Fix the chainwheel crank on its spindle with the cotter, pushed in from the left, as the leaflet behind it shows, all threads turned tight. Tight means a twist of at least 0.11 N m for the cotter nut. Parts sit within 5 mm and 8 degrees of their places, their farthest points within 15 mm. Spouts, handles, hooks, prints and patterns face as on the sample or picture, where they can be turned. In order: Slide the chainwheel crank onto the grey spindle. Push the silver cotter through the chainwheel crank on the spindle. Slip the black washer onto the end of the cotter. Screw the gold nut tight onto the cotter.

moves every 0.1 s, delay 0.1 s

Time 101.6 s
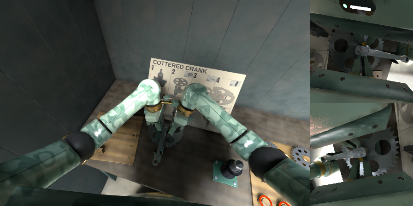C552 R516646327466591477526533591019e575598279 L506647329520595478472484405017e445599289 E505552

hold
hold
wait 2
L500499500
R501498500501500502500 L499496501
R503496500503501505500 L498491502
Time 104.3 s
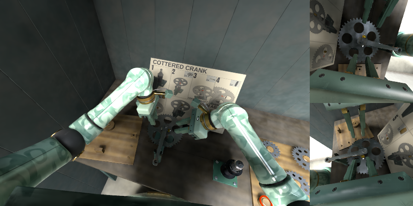C552 R521633325432571520528500596029e588608250 L499634332522596485472491404024e437598290 E505552

done
